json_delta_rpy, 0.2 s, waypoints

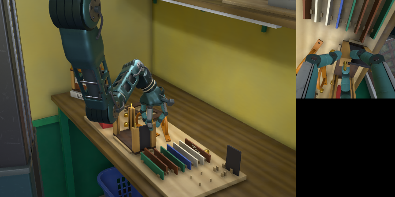R 341 336 128, 0 0 -100, -100 -10 0, 22, tips 0 -18 152, 17 10 152, -17 10 152. Base. Camera 69 -985 813, 18 90 -39, 98 -19 -1

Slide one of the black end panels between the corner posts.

{"arm": {"position": {"x": 0.1, "y": 0.4, "z": 0.5}, "rotation": {"roll": 0.0, "pitch": 0.0, "yaw": -2.3}, "grip": 0.05, "thumb": {"thumb_x": 0.0, "thumb_y": 8.1, "thumb_z": -3.8}, "index": {"index_x": -11.3, "index_y": -6.6, "index_z": -5.8}, "middle": {"middle_x": 10.3, "middle_y": -6.1, "middle_z": -5.0}}}
